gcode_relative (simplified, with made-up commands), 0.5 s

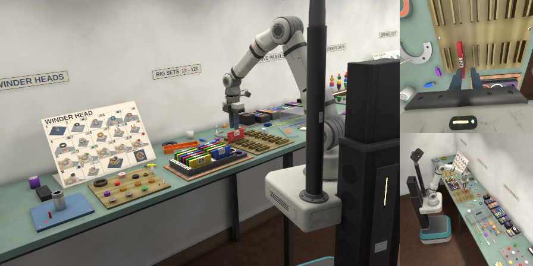R 519 174 84, 0 1 -100, -95 -30 0, 21. Base. Camera -875 728 509, 93 -25 -28, -29 -95 -8

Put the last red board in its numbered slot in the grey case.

G91 G1 X12.5 Y-9.0 Z-0.4
